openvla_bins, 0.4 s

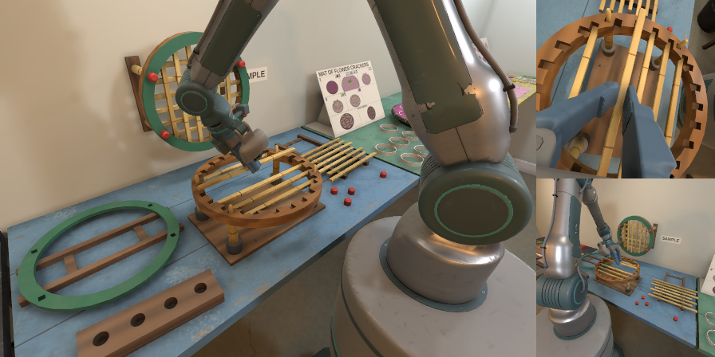R -38 -35 722, 41 56 72, 63 39 -67, 12. Base. Camera 516, 0 -84 -54

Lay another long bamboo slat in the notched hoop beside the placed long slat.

129 131 130 128 128 128 0 128 128 128
